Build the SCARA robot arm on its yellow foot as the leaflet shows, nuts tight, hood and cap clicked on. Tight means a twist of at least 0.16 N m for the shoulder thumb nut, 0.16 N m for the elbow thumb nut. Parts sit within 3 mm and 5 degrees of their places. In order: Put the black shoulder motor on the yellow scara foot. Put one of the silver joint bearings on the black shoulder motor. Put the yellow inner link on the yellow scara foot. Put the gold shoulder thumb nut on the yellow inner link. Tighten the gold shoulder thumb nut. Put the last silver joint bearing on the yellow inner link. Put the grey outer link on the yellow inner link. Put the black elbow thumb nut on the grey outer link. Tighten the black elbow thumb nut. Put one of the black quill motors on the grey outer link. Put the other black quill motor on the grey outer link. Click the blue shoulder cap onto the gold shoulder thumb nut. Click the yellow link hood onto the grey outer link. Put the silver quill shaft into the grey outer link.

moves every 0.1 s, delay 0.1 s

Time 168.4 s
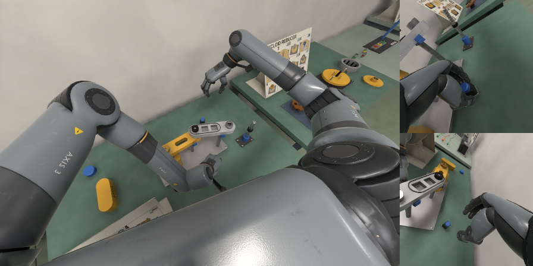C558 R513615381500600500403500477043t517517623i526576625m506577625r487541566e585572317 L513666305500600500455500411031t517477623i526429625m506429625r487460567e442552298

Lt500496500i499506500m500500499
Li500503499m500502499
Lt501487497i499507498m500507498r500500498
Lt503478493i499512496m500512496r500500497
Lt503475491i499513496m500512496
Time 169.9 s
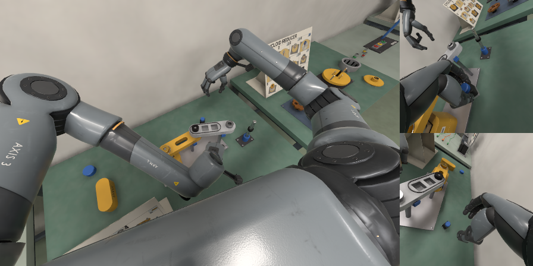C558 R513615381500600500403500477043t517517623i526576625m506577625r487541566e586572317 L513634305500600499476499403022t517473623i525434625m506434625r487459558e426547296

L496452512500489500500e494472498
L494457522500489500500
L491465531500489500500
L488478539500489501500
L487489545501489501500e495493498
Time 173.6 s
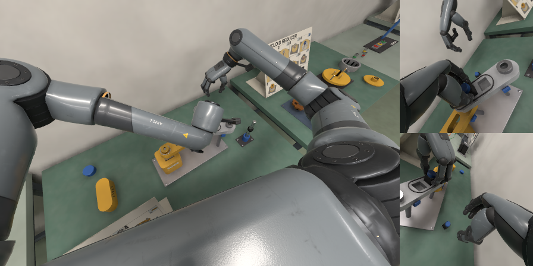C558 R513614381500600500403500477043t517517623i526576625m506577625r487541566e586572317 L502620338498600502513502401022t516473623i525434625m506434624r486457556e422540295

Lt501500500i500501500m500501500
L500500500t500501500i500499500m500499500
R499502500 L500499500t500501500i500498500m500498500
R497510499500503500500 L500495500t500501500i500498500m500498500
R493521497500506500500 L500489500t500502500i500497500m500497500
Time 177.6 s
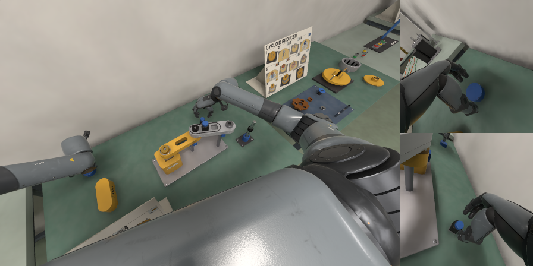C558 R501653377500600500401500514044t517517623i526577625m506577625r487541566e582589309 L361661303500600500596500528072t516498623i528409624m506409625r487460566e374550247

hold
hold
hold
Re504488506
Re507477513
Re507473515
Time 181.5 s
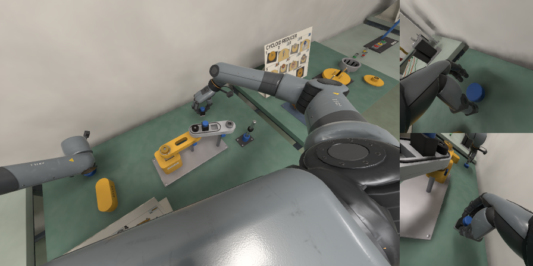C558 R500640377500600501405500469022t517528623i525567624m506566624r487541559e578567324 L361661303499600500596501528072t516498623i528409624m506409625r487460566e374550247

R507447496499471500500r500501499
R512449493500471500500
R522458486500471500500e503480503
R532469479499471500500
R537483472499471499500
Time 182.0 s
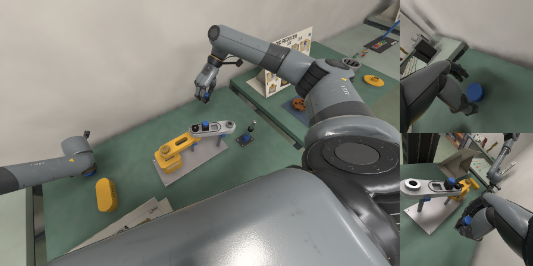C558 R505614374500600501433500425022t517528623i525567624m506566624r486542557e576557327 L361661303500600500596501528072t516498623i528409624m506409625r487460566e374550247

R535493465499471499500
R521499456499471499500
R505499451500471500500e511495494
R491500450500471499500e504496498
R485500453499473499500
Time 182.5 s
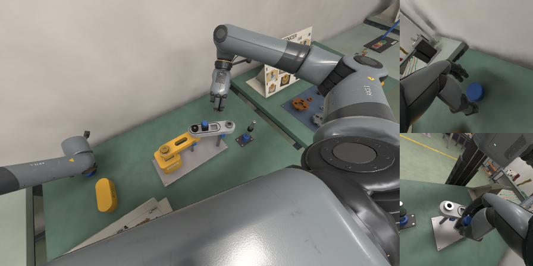C558 R518610354499600501480501402022t517528623i525567624m506566624r486542557e586553322 L361661303499600500596501528072t516498623i528409624m506409625r487460566e373550247

R486505465499478500500
R492510479499485500500
R497509490499492500500
hold
hold
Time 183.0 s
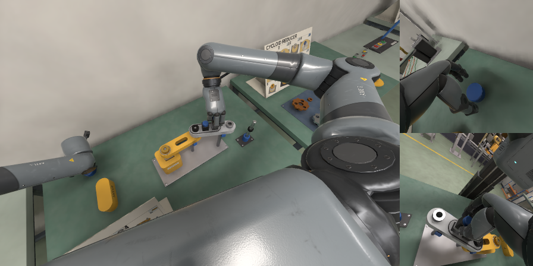C558 R513613338500600501515501401022t517528623i525567624m506566624r486542557e584556324 L361661303499600500596501528072t516498623i528409624m506409625r487460566e374550247

hold
hold
R499500500
R499502501501500499500
R499504501
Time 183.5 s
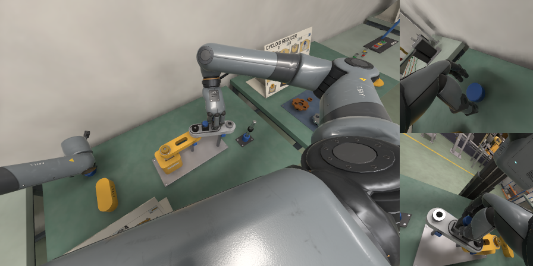C558 R513613338500600500515500401022t517528623i525567624m506566624r486542557e583556324 L361661303499600500596501528072t516498623i528409624m506409625r487460566e374550247

R499505501
R500505500
R500505500
R500505499
R500505499
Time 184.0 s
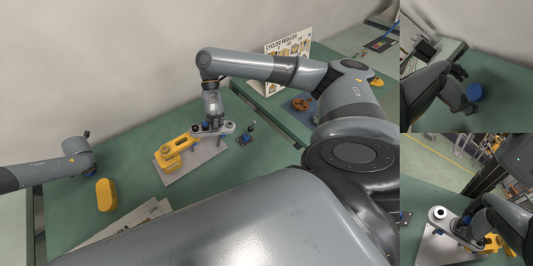C558 R512616339501600501515501401022t517528623i525567624m506566624r486542557e582557324 L361661303499600500596501528072t516498623i528409624m506409625r487460566e374550247

R500505499
R500505500
R500505500
R500505500
R500505500
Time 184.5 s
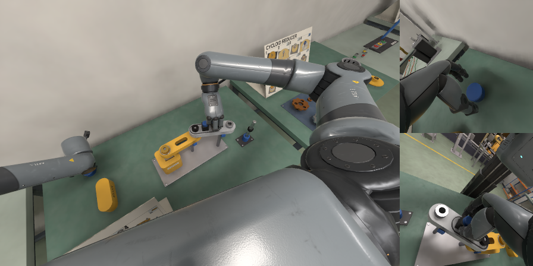C558 R512619339501600501515501401022t517528623i525567624m506566624r486542557e582558324 L361661303499600500596501528072t516498623i528409624m506409625r487460566e374550247

R500505500
R500504500
R500499500
hold
hold
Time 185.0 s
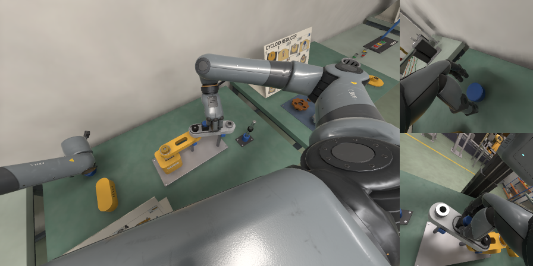C558 R512620339501600501515501401022t517528623i525566624m506566624r486542557e582559324 L361661303499600500596501528072t516498623i528409624m506409625r487460566e374550247

hold
hold
hold
L497508502t500497500i500504500m500503500
L495517503500499499500t500494500i499506500m500505500
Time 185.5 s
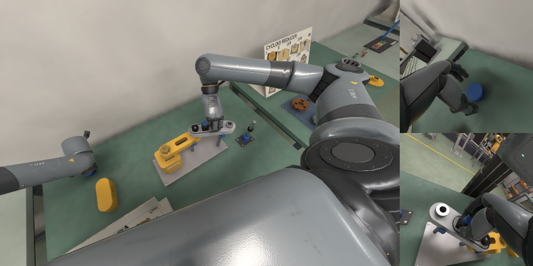C558 R512620339501600501515501401022t517528623i525566624m506566624r486542557e582559324 L361661303499600500596501528072t516498623i528409624m506409625r487460566e374550247

L497520502m500505500
L499516501m500501499
L500509500t501489500i500506500m500505499r500500498
Rt504524491m500489496 Lt500497500i500502500m500502500r500500501
Lt500501500i500499500r500500501
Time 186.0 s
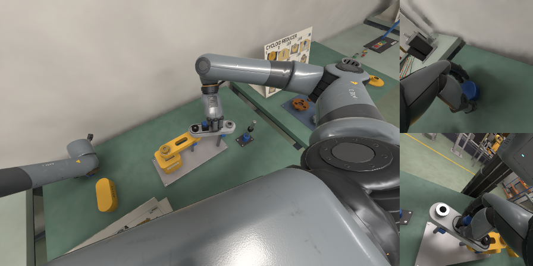C558 R512620339501600501515501401022t517528623i525566624m506566624r486542557e582559324 L359669304500600500596500529058t517490624i527416624m506414624r487460566e375556250

Lr500500501
R500500499t503518494i499490497m500491497 Lt500498500i500504500m500503500
Rt501506499i500497499m500497499 Lt500495500m500505500
R500500500t500499500i500501500m500501500 Li499505500m500505500
Ri500501500m500502500 Lt500496500i500505500m500505500
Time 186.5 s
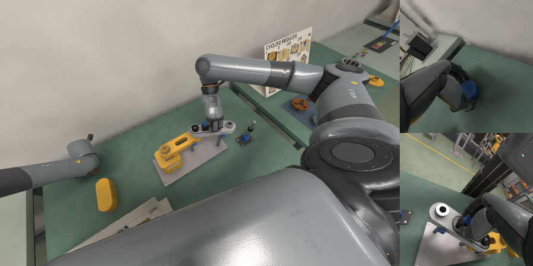C558 R512620339501600501515501401024t517527623i525567624m506567624r486542557e582559324 L359669304500600500596500529050t517486624i527420624m506419624r487460567e375556250

Rt500499500i500502500m500502500 Lt500496500i500505500m500505500
Rt500498500i500502500m500502500 Lt500501500i500501500m500499500
Rt500494500i501506500m500505500r500499502 Lt501484498i500506500m500506499r500500499
Rt500493500m500506500r500499505 Lt503468492i499514498m500514496r500500497
Rr500498506 Lt504456485i498521495m500521493
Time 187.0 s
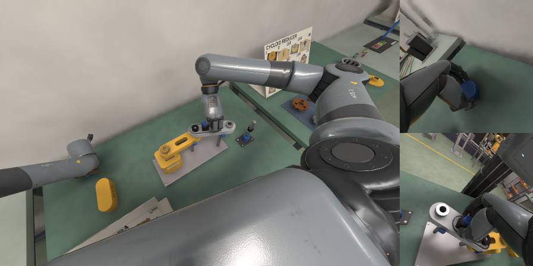C558 R512620339501600501515501401036t517521623i526573624m506573624r487541559e582559324 L359669304500600500596500529044t517483623i526423625m506422625r487460566e375556250

Rr500499506 Lt504459486r500500497
R500499500r500499505 L500499500t505458485i498524494m500524492r500500497
R500496500 L500491500500502500500r500500497
R501490500r500500502 L500479500500505500500r500500497
R501481499 L501465501500509500500e493473486
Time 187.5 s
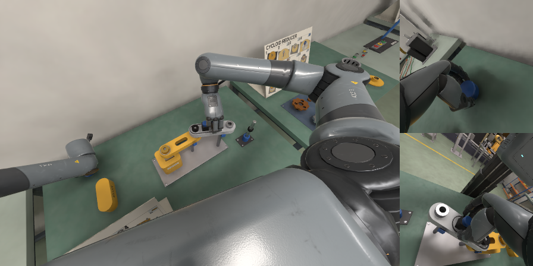C558 R513619339501600501515501401040t517518623i526575624m506575624r487540566e583558324 L359665304500600500597500525043t515483623i526424625m506422624r487460561e374553247

R504475499 L503455502501513500500t506457484r500499497
R520482500 L509451504500514500500
R538492502 L515452507500515500500
R549499504 L524456512500515500500t507457484r500499498
R551502507 L532462515500515500500
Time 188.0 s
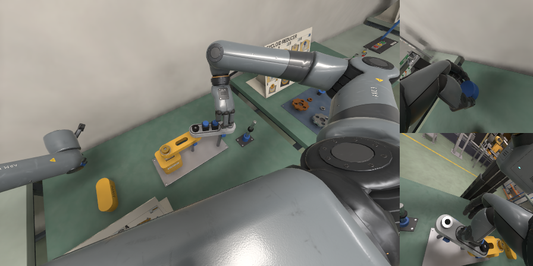C558 R523611340501600501515501401040t517518623i526575624m506575624r487540566e589553321 L364643307500600500600500502043t515482623i526424625m506422624r487459558e372541239

R548504515499500500500 L539470519500515500500e502488504
R542504525 L543479521500515500500e504493514
R536504534 L545487522499515500500e504497519
R530504539e495500505 L547491521499515500500e505500522
R524504542500499500500e488498512 L549493519500515500500e505501522
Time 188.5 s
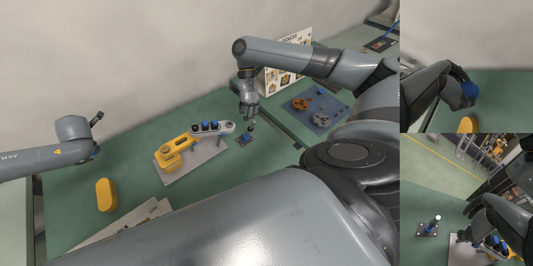C558 R546613352500600500515500401040t517518623i526575624m506575624r487540566e598548313 L386630317500600500597500475043t516483624i526424625m506423624r487458556e373535242

R519504542e483498516 L550493515500515500500e506502522
R514502535e483497515 L550492511500515499500e508501522
R509501525e486499512 L551492507500515499500e509500522
R504501514 L552492503500515500500e508500521
L552492499500515500500e510502521
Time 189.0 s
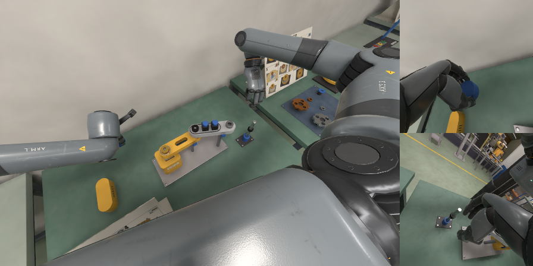C558 R555615369500600500516500401040t517518623i526575624m506575624r487540566e591548320 L414626324500600500586500449043t516483624i526424625m506423624r487458556e377536254

L552492495500515500500e511502521
R500499499 L552492492500515499500e511501520
L551493490500515499500e513502521
L551493489500515500500e514501523
L550492489500515500500e518502524
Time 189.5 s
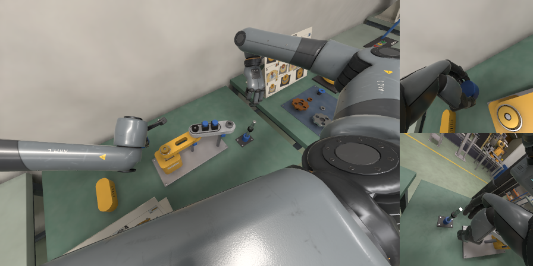C558 R555615370500600500516500401040t517518623i526575624m506575624r487540566e590548320 L441622321500600500568500427043t516483624i526424625m506423624r487458556e383537266

L547494490500514499500e518503522
L536501492500511499500e515504518
L521507494500507500500e510507512
L509506497500503500500e505506506
L502503499500501499500e501501501
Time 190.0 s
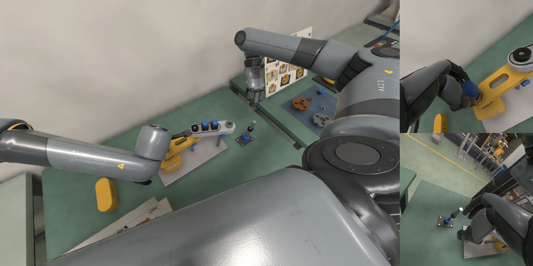C558 R555615370500600500516500401040t517518623i526575624m506575624r487540566e590548320 L460622316499600500553500415043t517483624i526424625m506423624r487458556e391539276

Le499499499
hold
L500499500
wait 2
L500501499
L501502498
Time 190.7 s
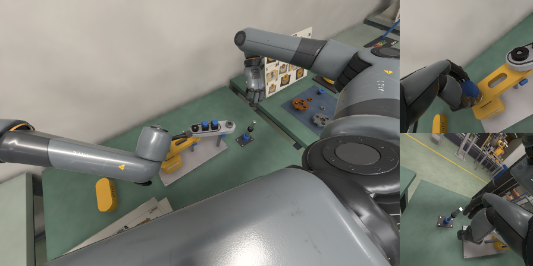C558 R555615370500600500516500401040t517518623i526575624m506575624r487540566e590548320 L460622316500600500552500415043t517483624i526424625m506423624r487458556e391539276

L502503497
L502505498
L501506499
L500506500
L500506500
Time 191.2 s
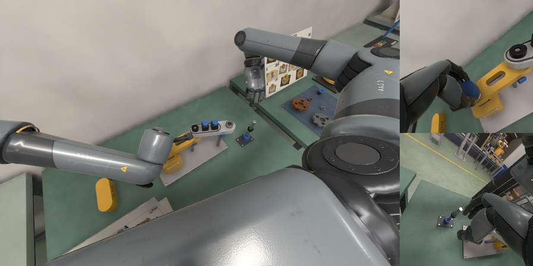C558 R555615370500600500516500401040t517518623i526575624m506575624r487540566e590548320 L461624316500600500552500415043t517483624i526424625m506423624r487458556e392541277

L500506500
L500505500
L500505500
L500505500
L500506500
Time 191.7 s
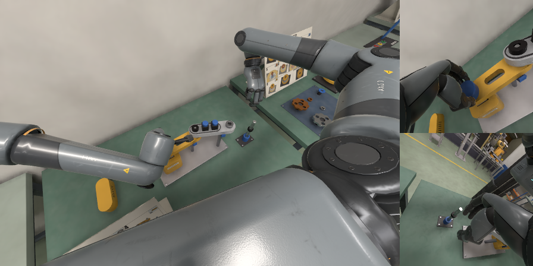C558 R555615370500600500516500401040t517518623i526575624m506575624r487540566e590548320 L461627316500600500552500415043t517483624i526424625m506423624r487458556e392543278

L500506500
L500507500
L500509500
L500510500
L500512500
